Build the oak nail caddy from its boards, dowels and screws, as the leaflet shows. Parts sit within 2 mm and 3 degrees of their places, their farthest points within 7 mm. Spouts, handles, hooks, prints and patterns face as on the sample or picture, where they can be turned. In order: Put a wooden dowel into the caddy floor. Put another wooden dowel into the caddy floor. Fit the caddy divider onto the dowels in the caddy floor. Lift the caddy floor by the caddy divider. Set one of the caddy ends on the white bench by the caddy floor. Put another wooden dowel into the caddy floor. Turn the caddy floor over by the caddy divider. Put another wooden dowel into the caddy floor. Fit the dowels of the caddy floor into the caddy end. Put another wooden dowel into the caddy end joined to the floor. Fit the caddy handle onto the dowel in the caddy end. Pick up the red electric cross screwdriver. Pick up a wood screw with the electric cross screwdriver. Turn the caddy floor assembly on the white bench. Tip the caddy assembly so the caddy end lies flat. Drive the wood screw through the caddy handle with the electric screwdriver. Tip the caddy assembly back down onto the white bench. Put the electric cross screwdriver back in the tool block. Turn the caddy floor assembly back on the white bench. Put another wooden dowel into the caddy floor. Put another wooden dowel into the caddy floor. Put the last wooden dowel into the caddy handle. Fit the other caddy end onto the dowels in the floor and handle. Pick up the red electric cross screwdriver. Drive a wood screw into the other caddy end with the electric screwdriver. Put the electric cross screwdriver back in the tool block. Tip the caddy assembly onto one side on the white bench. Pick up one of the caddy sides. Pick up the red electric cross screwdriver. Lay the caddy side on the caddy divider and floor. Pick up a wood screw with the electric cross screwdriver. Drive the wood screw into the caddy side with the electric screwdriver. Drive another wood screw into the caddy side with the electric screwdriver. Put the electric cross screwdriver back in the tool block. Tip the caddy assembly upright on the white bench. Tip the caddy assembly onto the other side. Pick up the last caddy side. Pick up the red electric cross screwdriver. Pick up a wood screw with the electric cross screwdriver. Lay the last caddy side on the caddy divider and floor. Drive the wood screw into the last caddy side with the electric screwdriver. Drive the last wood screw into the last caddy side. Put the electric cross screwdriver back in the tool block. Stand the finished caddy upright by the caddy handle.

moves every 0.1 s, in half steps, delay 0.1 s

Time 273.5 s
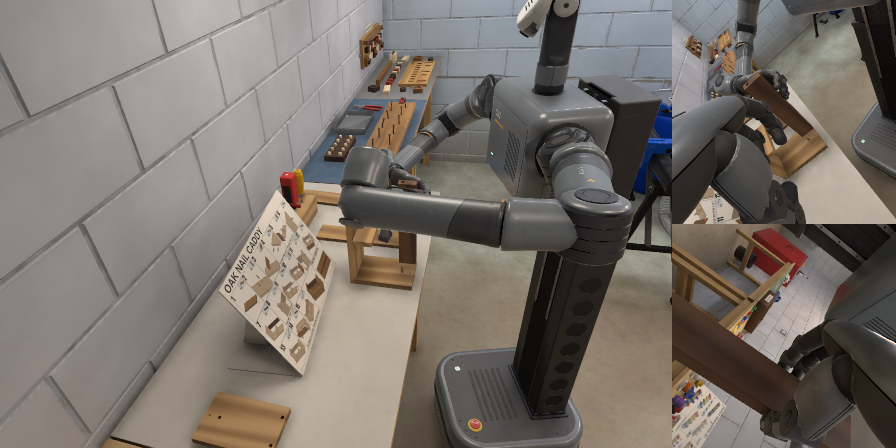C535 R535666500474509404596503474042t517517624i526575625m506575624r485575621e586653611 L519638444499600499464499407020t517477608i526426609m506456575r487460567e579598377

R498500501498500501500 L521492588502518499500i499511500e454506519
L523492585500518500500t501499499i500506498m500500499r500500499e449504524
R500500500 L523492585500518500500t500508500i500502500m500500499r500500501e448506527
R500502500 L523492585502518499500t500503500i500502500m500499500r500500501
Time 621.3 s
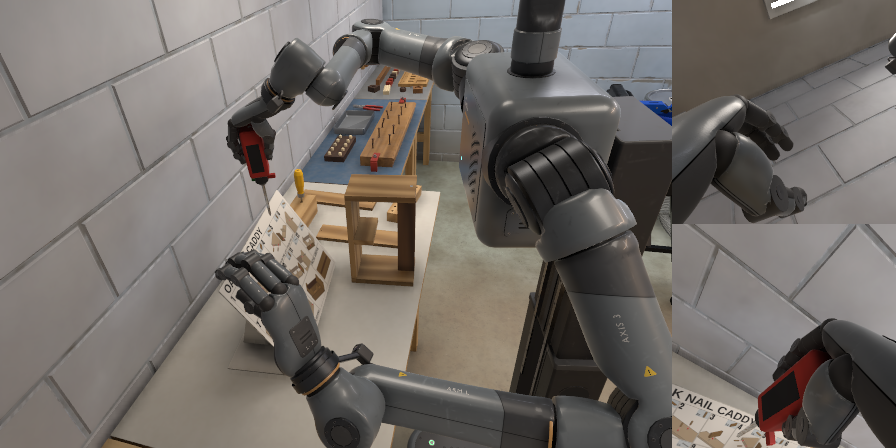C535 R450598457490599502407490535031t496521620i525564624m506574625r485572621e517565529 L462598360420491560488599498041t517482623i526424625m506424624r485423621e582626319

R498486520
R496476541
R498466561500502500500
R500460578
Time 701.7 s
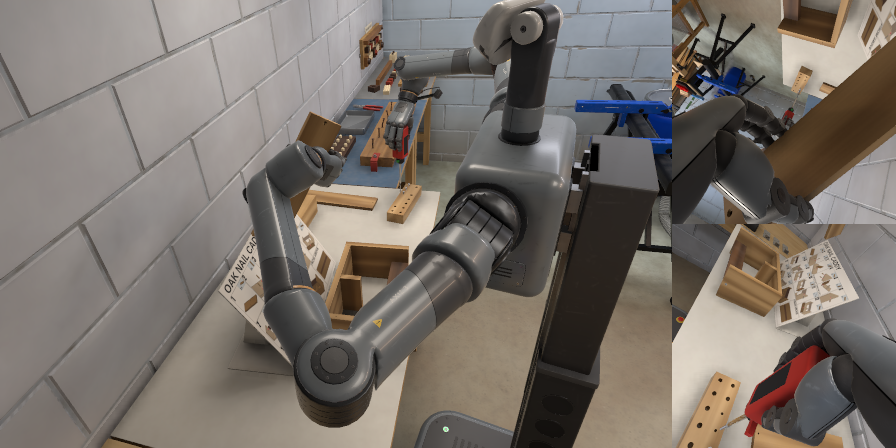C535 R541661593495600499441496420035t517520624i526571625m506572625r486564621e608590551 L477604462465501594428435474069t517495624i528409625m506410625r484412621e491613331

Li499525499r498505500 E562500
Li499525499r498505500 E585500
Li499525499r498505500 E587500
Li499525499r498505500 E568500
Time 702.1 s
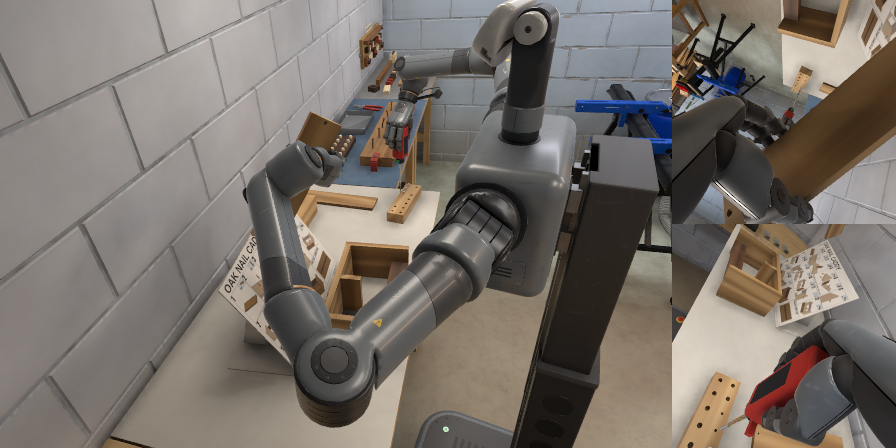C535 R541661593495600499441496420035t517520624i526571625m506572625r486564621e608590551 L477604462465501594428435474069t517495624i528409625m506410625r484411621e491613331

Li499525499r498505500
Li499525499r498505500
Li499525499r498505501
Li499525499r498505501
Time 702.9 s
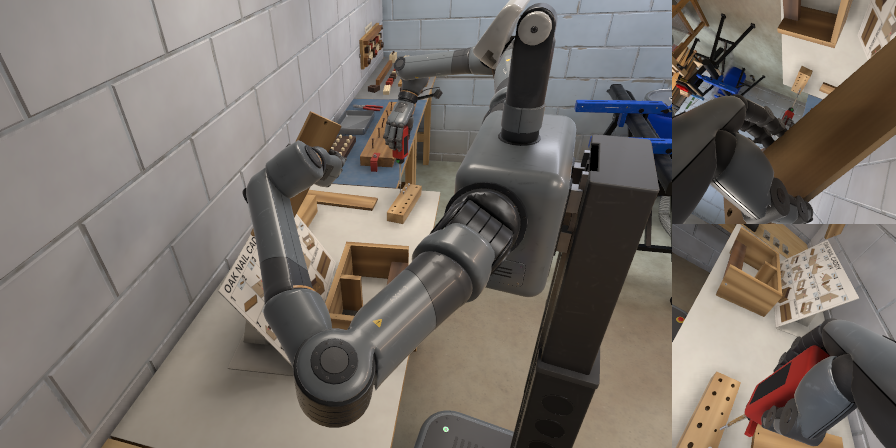C535 R541661593495600499441496420035t517520624i526571625m506572625r486564621e608590551 L477604462465501594428435474069t517495624i528409625m506410625r484411621e491613331

L503508501495500498500i499525499r498505500
L507518505488500495500i499525499r498505500
L509530509481500494500i499525499r498505500
L512540512475500490500i499525499r498505500
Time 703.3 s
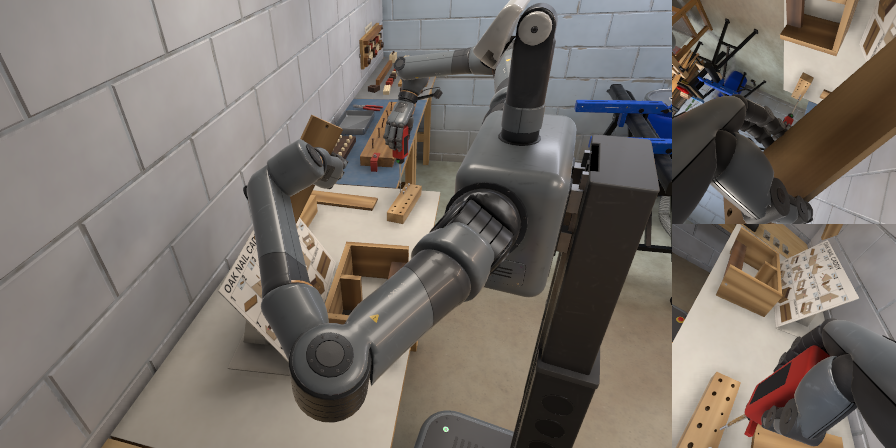C535 R541661593495600499441496420035t517520624i526571625m506572625r486564621e608590551 L478609463465510593426436479069t517495624i528409625m506410625r484411621e489611333

L514548515470500488500i499525499r498505500
L515552517467500487500i499525499r498505500
L515554517464500486500t502463494i499525499r498505500
L515554517464500486500i499525499r498505500
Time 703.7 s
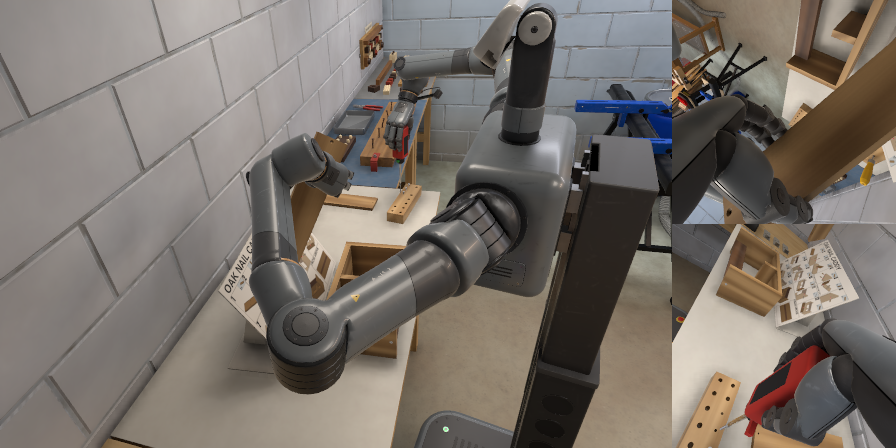C535 R541661593495600499441496420035t517520624i526571625m506572625r486564621e608590551 L481621467467535588420440494069t517495624i528409625m506410625r484411621e481608342

L516554519467500487500i499525499r498505500
L518554518467500487500i499525499r498505500
L518552518466500485500i499525499r498505500
L516552519466500485500i499525499r498505500
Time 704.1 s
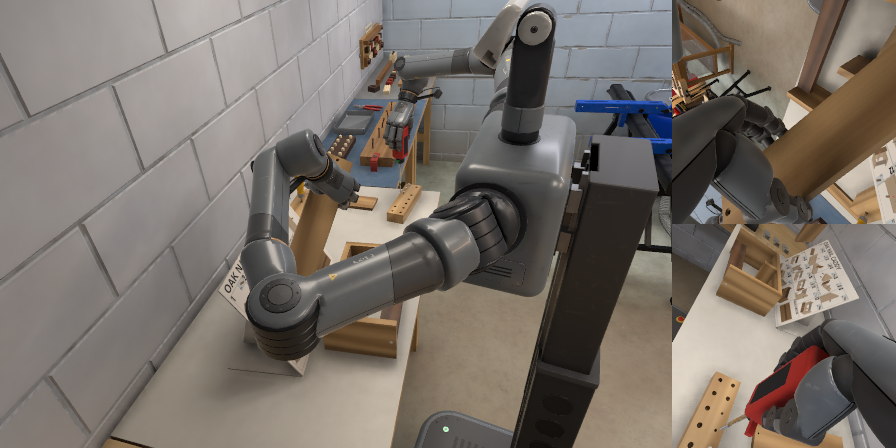C535 R541661593495600499441496420035t517520624i526571625m506572625r486564621e608590551 L485634471472559575414449508069t517495624i528409625m506410625r484411621e474609356

L514554520467500487500i499525499r498505500
L514556520467500487500i499525499r498505500
L516554519467500487500i499525499r498505500
L516554519466500485500t503463494i499525499r498505500
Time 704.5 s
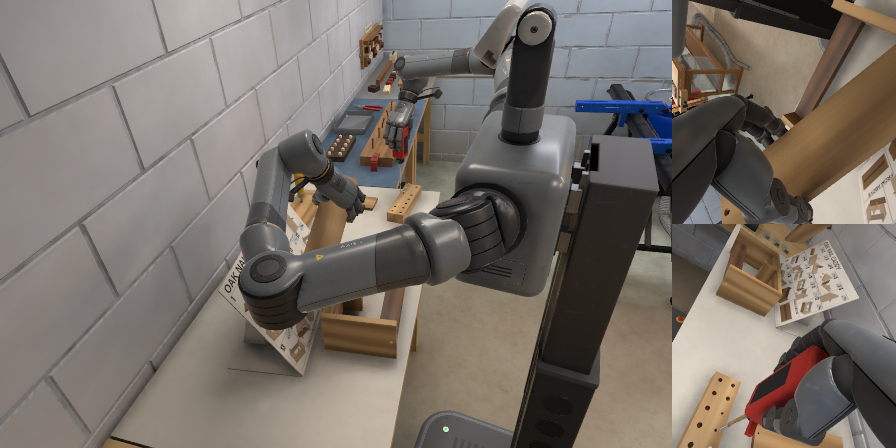C535 R541661593495600499441496420035t517520624i526571625m506572625r486564621e608590551 L488648475479579558409462519069t517495624i528409625m506410625r484411621e470611371

L514556520466500485500i499525499r498505500
L514556520467500487500i499524499r498505500
L515556522467500487500i499524499r498505500
L515556522467500487500i499524499m501512499r498505500
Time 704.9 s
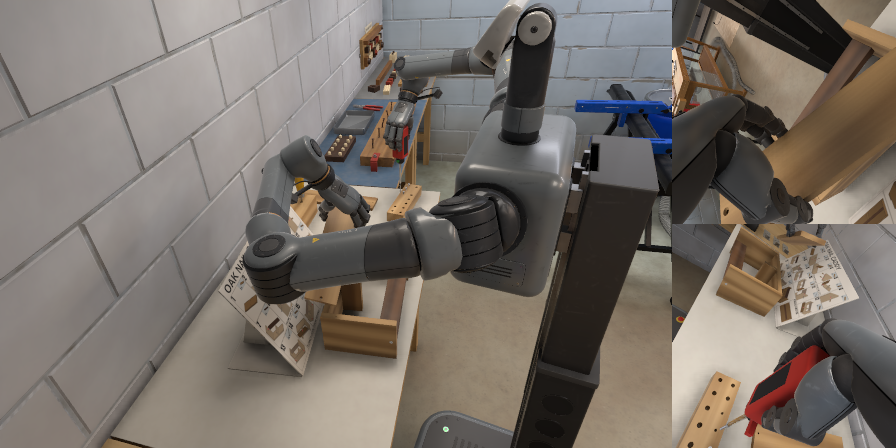C535 R541661593495600499441496420035t517520624i526571625m506572625r486564621e608590551 L491661479489593535406479527069t517495624i528409625m506410625r484411621e469614387

L515556522467500487500i499524499m501512499r498505501
L514556520468500489500i499524499m501512499r498505501
L513556518470500488500i499524499m501512499r498505500
L510554515475500490500i499524499m501512499r498504500
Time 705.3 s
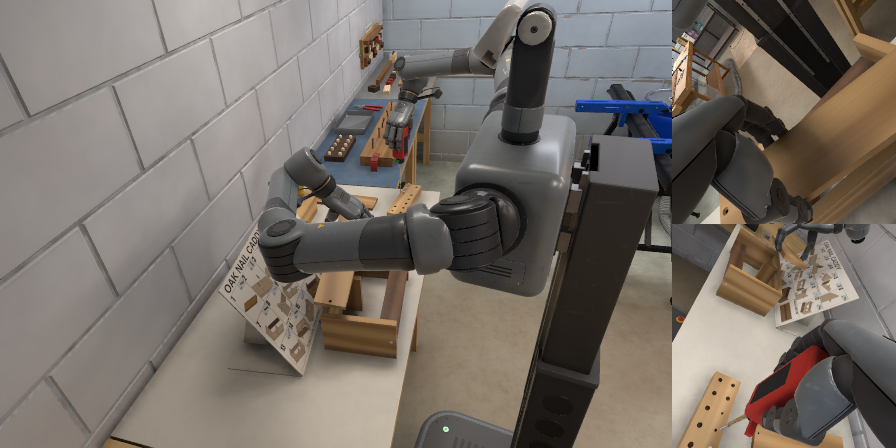C535 R541661593495600499441496420035t517520624i526571625m506572625r486564621e608590551 L494673483498599514405493531069t517495624i528409625m506410625r484411621e471618400

L508552512481500494500i499524499m501512499r498504500
L505548506488500497500i499524499m501512499r498505500
Rt509551476i497468488m500480492r500497498 L503540501i499524499m501512499r498505500
L502530499i499524499m501512499r498505500
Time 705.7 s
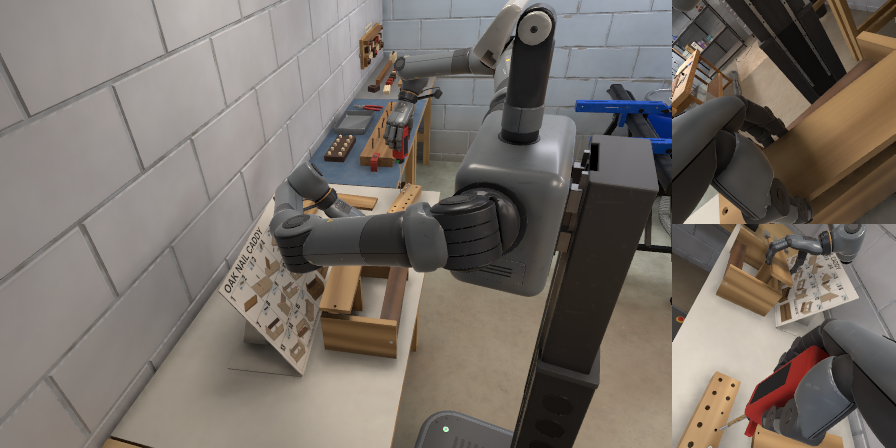C535 R541661593495600499441496420035t517520624i526571625m506572625r486564621e608590551 L496685485503600502405502531069t517495624i528409625m506410625r484411621e477624411

L501518497i499524499m501512499r498505500
L499508498500500500500i499524499m501512499r498505500
Li499524499m501512499r498505500
Li499524499m501512499r498505500
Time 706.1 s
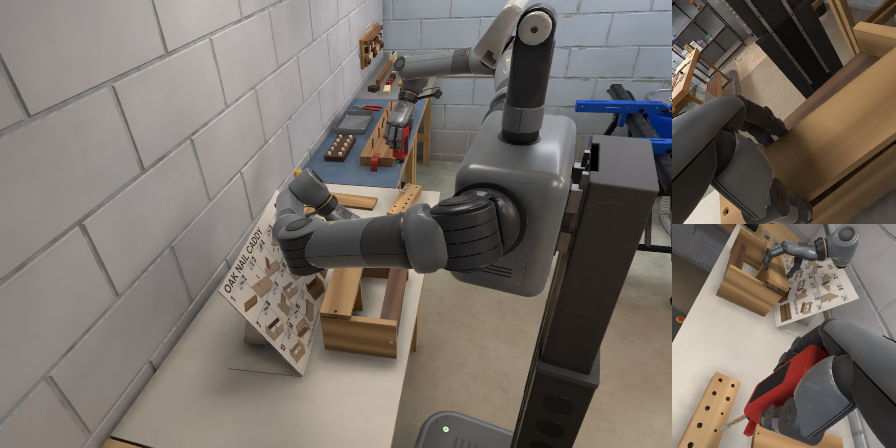C535 R541661593495600499441496420035t519520624i526571625m506571625r486562620e608590551 L496688485503600502405502531069t517495624i528409625m506410625r484411621e477625412

L502498499i499524499m501512499r498505500
Li499524499m501512499r498505500
Rt506551475i497467487m500480492 Li499524499m501512499r498505500
Li499524499m501512499r498505500
L501498497i499524499m501512499r498505500
Li499524499m501512499r498505500
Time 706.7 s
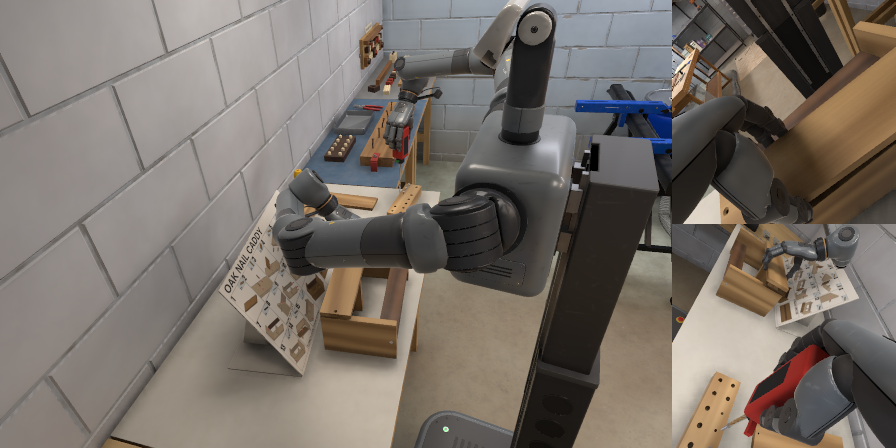C535 R541661593495600499441496420035t518520624i526571625m506571625r486563620e608590551 L496688485502600502405502531069t517495624i528409625m506410625r484411621e477625412

Li499524499m501512499r498505500
Lt504463494i499524499m501512499r498505500
Li499524499m501512499r498505500
Li499524499m501512499r498505500
L501498497497500499500i499524499m501512499r498505500
L501498497496500500500i499524499m501512499r498505500
Rt506551476r499499500 L501500497493498504500i499524499m501512499r498505500
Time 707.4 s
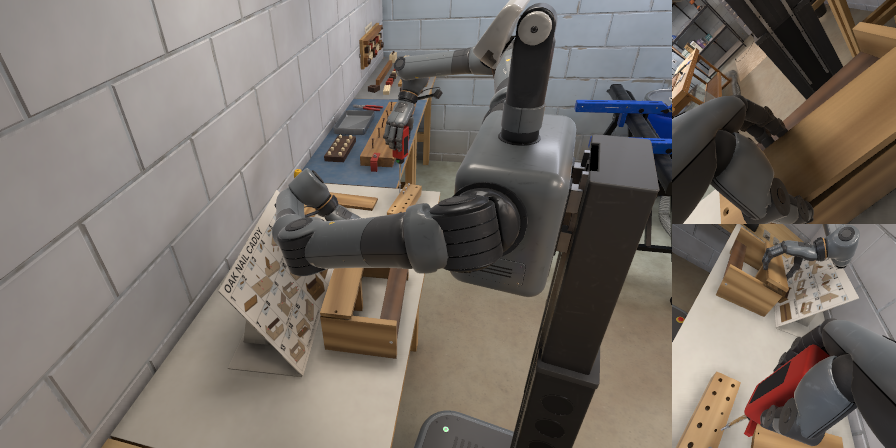C535 R541661593495600499441496420035t518520624i526571625m506571625r486563620e608590551 L496688484503600501405503531069t517495624i528409625m506410625r484412621e477625412

L499500498491498504500i499524499m501512499r498505500
L498500496492500502500i499524499m501512499r498505500
L500500496494500501500i499524499m501512499r498505500
Li499524499m501512499r498505500
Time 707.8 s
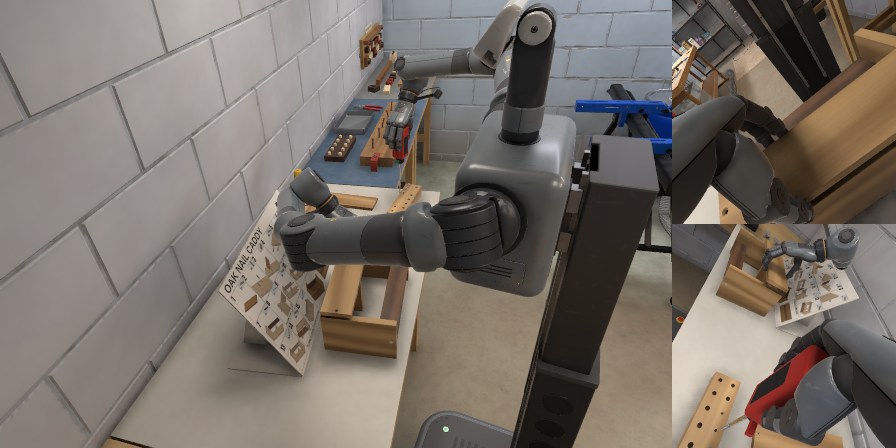C535 R541661593495600499441496420035t517520624i526571625m506572625r486563620e608590551 L495688484501600495405502530069t517495624i528409625m506410625r484412621e478625414

L502498499498500501500i499524499m501512499r498505500
Li499524499m501512499r498505500
Lt503463494i499524499m501512499r498505500
L499500498i499524499m501512499r498505500
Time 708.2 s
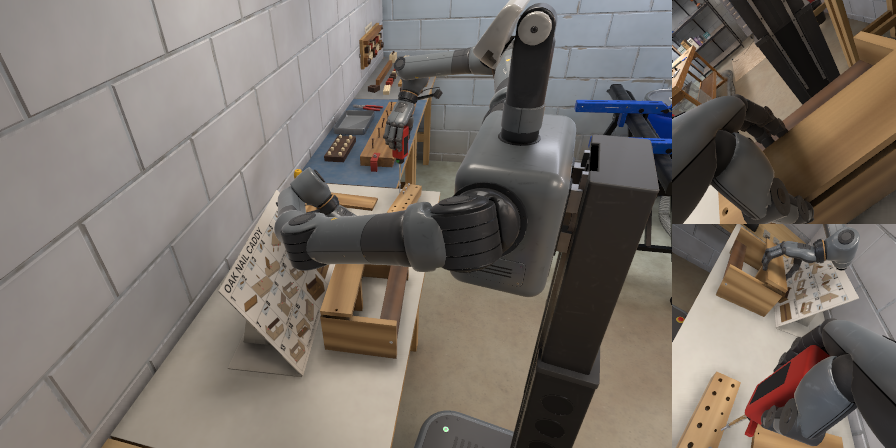C535 R541661593495600499441496420035t517520624i526571625m506572625r486563620e608590551 L496688484501600494405502530069t517495624i528409625m506410625r484412621e478624415

L499502498i499524499m501512499r498505500
L499504498498500501500i499524499m501512499r498505500
L502508499496502502500i499524499m501512499r498505500
L502512499496502502500i499524499m501512499r498505500
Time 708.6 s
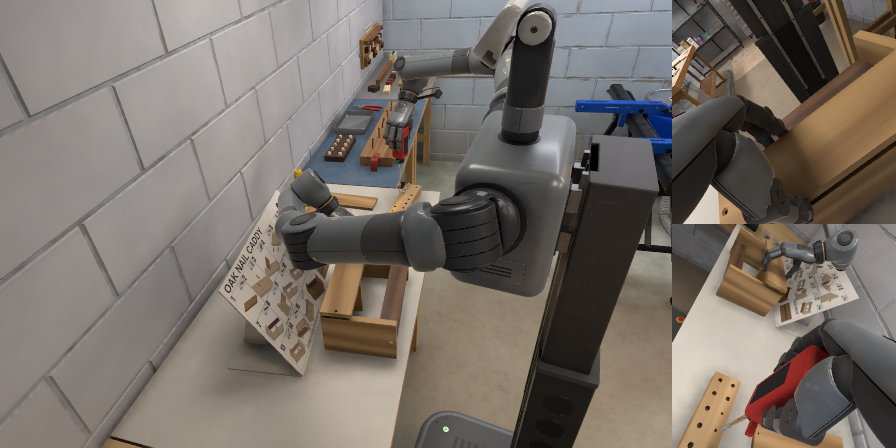C535 R541661593495600499441496420035t517520624i526571625m506572625r486563620e608590551 L495689484500600493405502530069t517495624i528409625m506410625r484412621e479625415

L500512500i499524499m501512499r498505500
L500510500498500501500i499524499m501512499r498505500
Li499524499m501512499r498505500
L501502497i499524499m501512499r498505500
